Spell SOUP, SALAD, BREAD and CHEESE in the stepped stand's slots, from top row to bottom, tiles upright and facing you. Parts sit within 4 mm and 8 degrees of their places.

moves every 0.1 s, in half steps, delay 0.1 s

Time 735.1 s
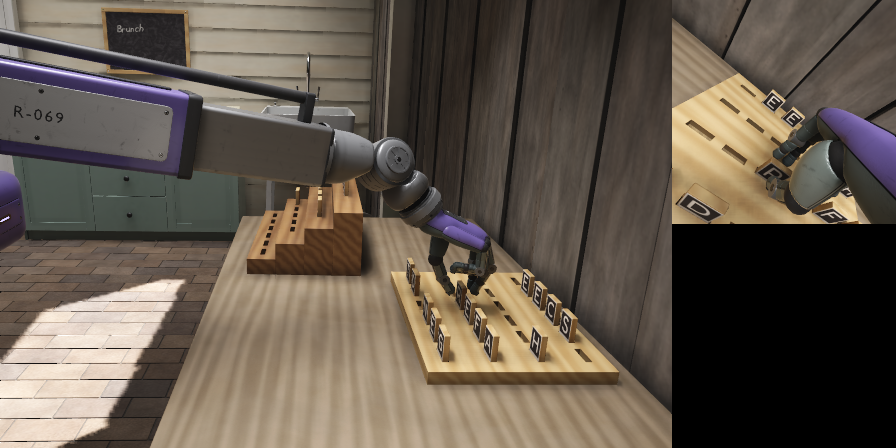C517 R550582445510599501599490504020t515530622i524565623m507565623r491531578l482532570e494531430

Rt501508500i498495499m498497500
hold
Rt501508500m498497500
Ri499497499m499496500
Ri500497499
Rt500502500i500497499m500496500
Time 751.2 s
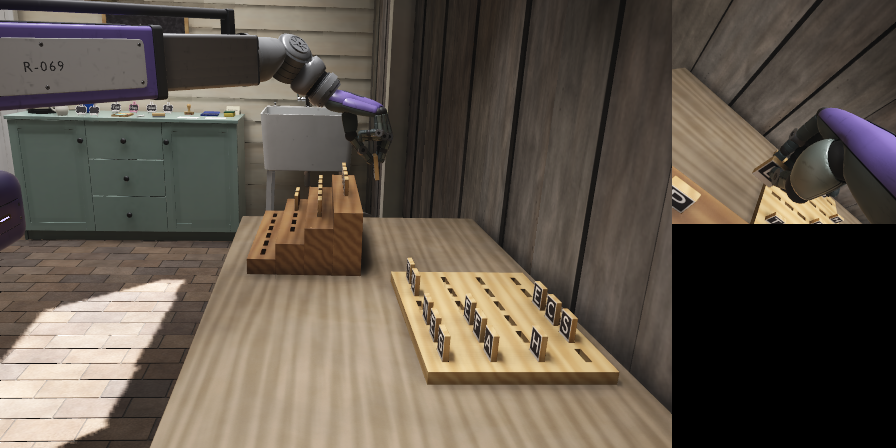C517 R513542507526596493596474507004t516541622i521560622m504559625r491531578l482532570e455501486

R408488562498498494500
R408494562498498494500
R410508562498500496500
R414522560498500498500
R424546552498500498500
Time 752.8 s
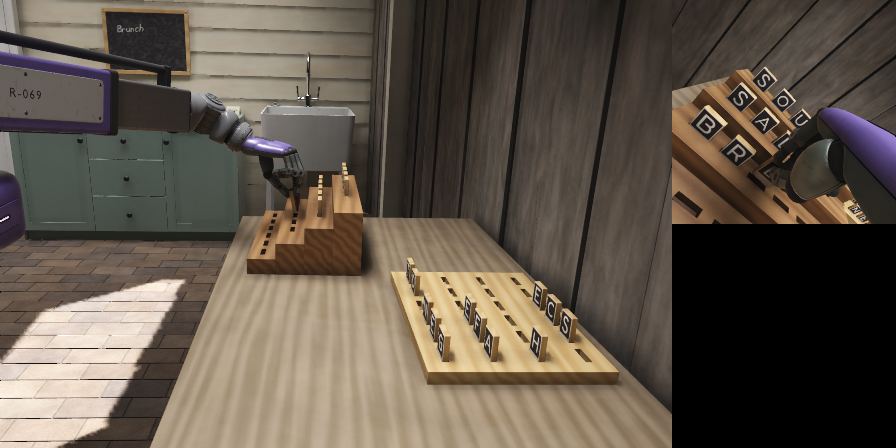C517 R477567532533594491594468509004t516541622i521560622m504559625r491531578l482532570e425525507

hold
R502498498
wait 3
R496504500494500494500
R494510500488498490500
R496510500
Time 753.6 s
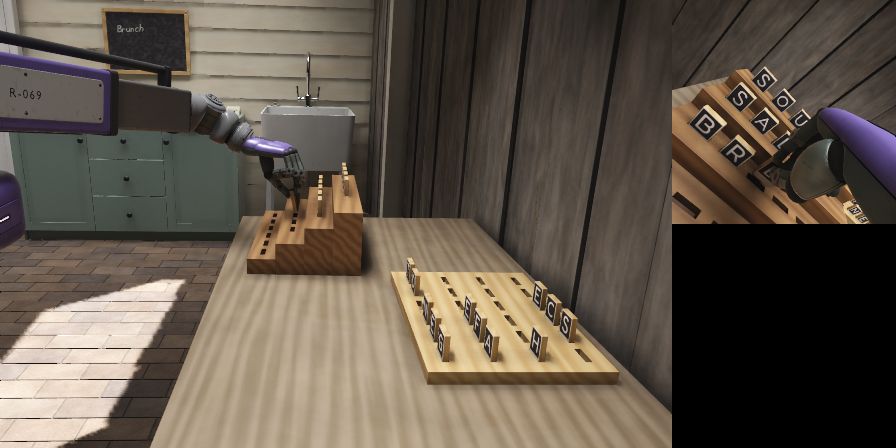C517 R477568532536593488593466510004t516541622i521560622m504559625r491531578l482532570e424527508

R498506498498500498500
R498504500
R496502502
R496500502
R496500502500500502500
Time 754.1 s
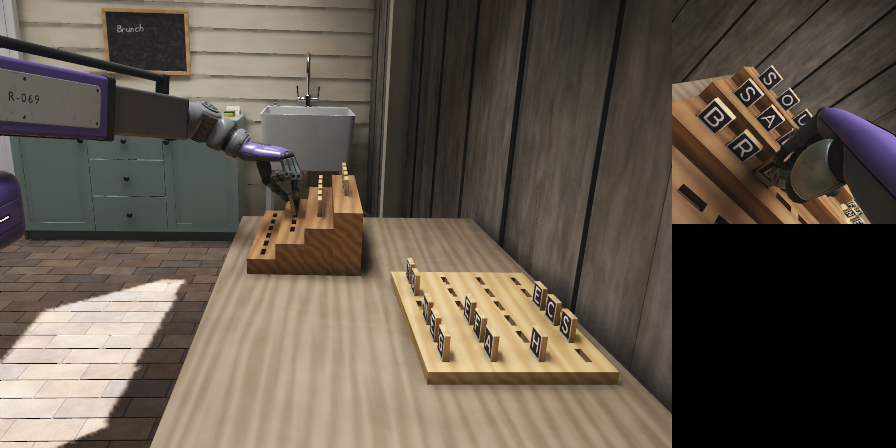C517 R476570533537592486593464512004t516541622i521560622m504559625r491531578l482532570e423529509

R506500498506500514500
R516502492512502526500
R520508488516502530500
R518510488516502526500
R510506490510500516500
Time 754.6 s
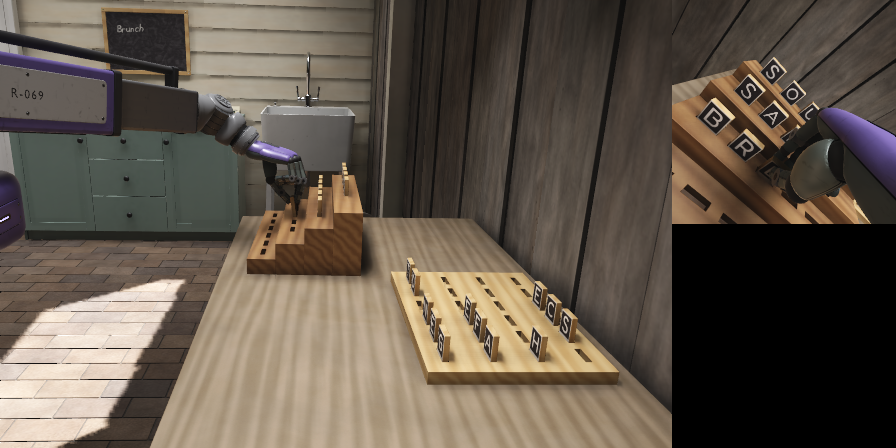C517 R478572532520598494598480508004t516541622i521560622m504559625r491531578l482532570e432524505

hold
hold
hold
Rt498492500i500503500m500503500
Rt499493499
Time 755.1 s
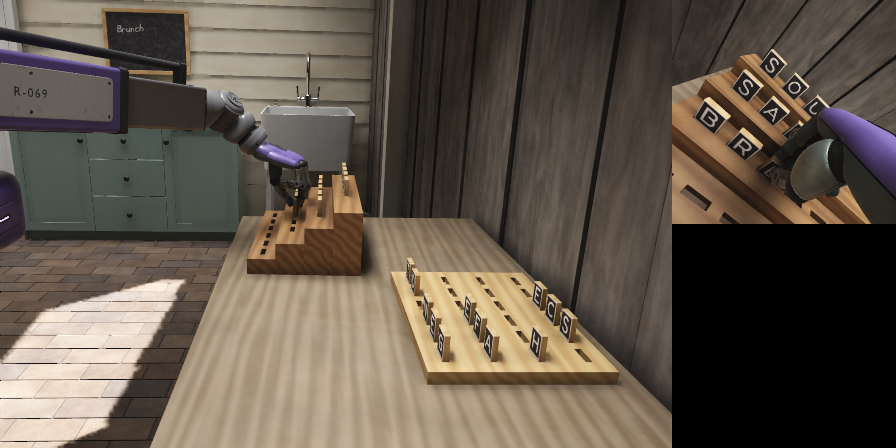C517 R479572531516599497598485508004t516541622i521560622m504559625r491531578l482532570e433523504

Rt499493499i499503500m500504500
Rt498492500i500504501
Rt498495501i500498500m500503500
Rt499498501
Rm500502500
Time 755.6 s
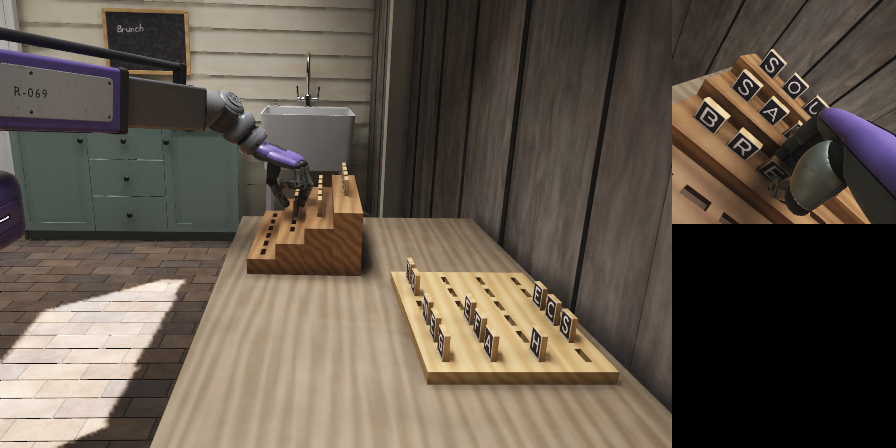C517 R479572531516599497598484508019t513530622i521563622m504564625r491531578l482532570e433523504

Ri500497500
Rm500501499
Ri499500500
Ri500504501m500500499
Rm500498499
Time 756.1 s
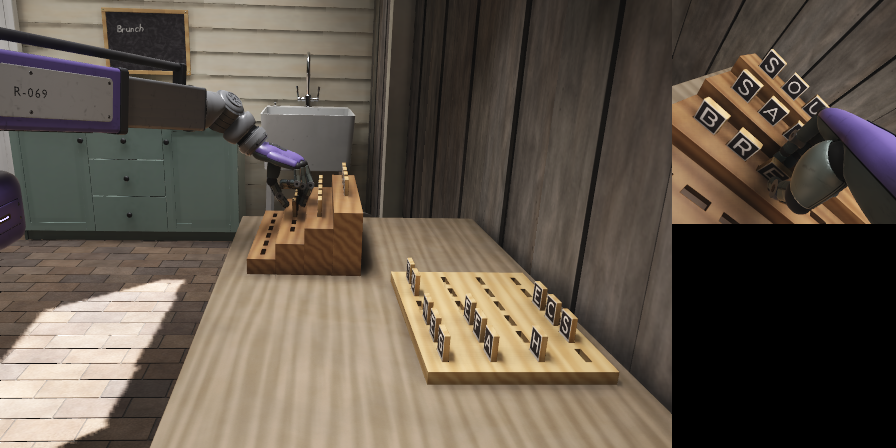C517 R479572531516599497598484508018t513530622i521560622m504566624r491531578l482532570e433523504

hold
hold
R500482498t502499500i503502500m503501499
R502462496
R506436486
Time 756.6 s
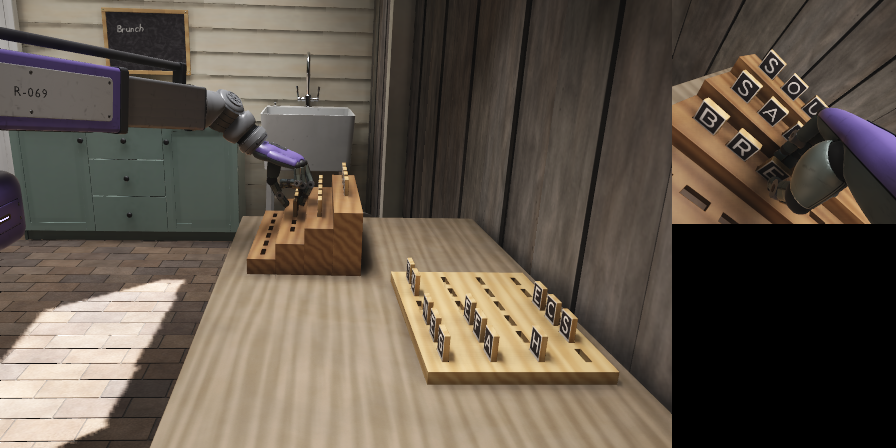C517 R479570531516599497598484508020t514530622i523565623m505564623r491531578l482532570e433520504

R516420472
R530428448
R542446426
R550468412
R554488406500502502500
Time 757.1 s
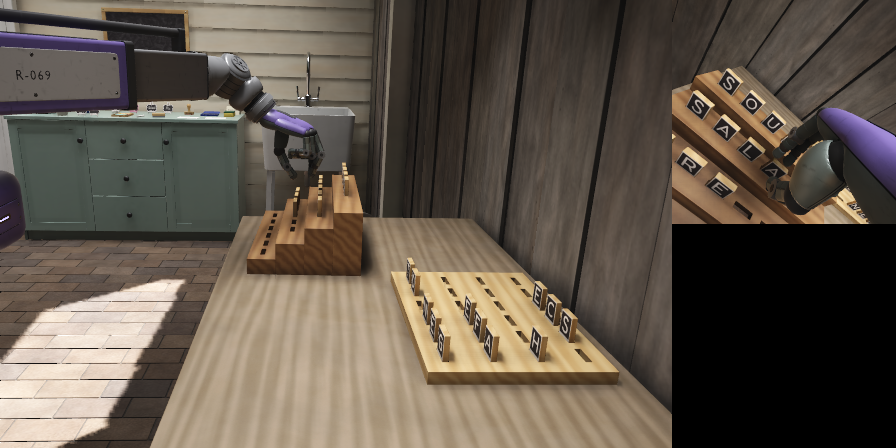C517 R486553518516599497598485508021t515529622i524566623m507565622r491531578l482532570e440507490

R554500404
R554508404
R554514406502500500500
R554514406
R552514406502502500500
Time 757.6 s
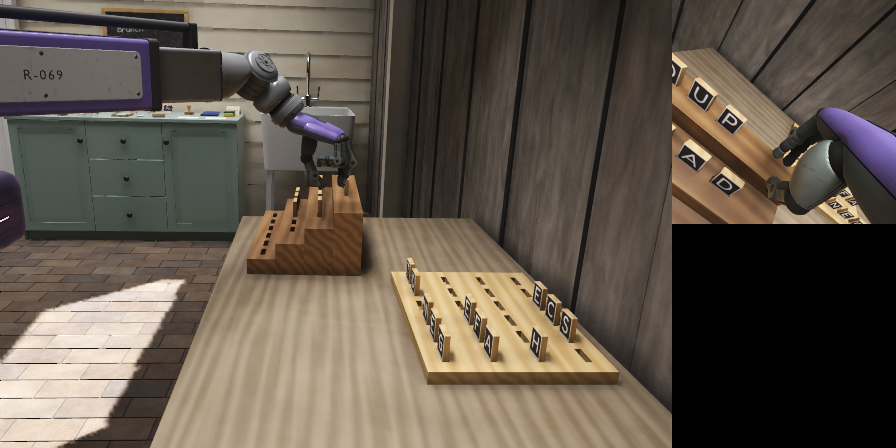C517 R503555491514599498599486507021t515529622i524566623m507565622r491531578l482532570e452509467

R554514406
R554516406500502502500
R554516404500502502500
R554514404502502502500
R554514406
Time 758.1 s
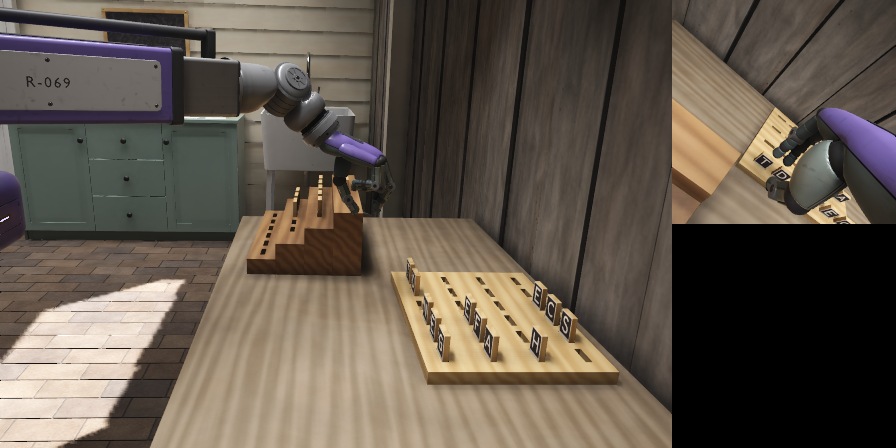C517 R518560465512599499599488505021t515529622i524566623m507565622r491531578l482532570e464512445

R552514406500502500500
R552514406500502500500
R554516404
R554516404500502500500
R552514406
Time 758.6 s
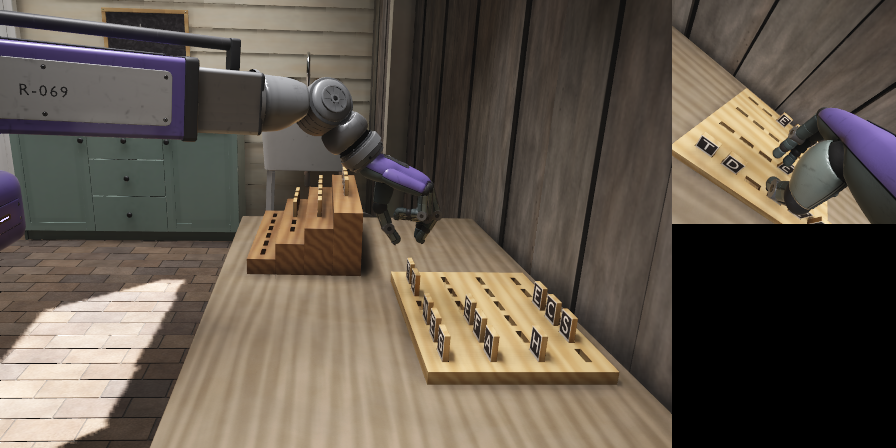C517 R531564443511599500599489504021t515529622i524566623m507565622r491531578l482532570e477516425

R552514406500500500500
R552514406
R554516404500502500500
R550522412
R542528422
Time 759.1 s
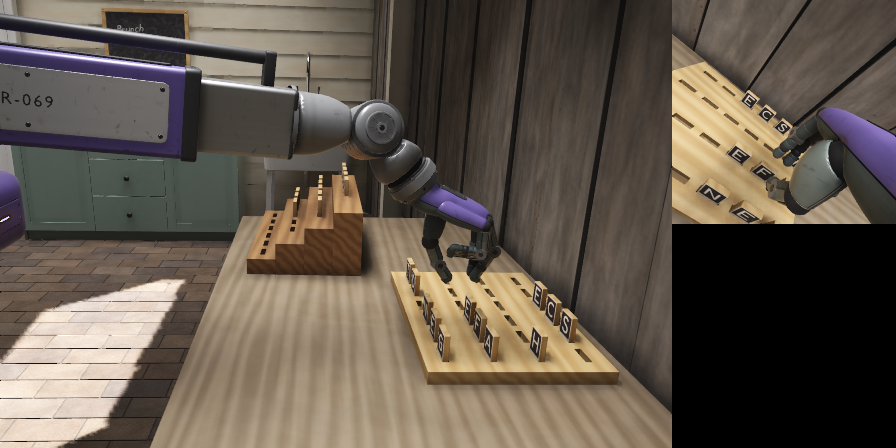C517 R547570415510599500599490504021t515529622i524566623m507565622r491531578l482532570e490520405

R528532448
R512530474
R504516490
R500504496
hold
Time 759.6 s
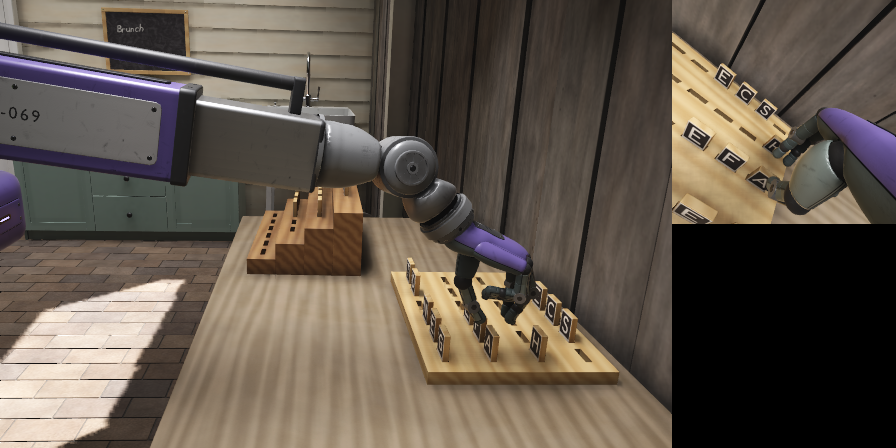C517 R551576408510599500599490503021t515529622i524566623m507565622r491531578l482532570e494525399

hold
hold
hold
R498498500
R496498500
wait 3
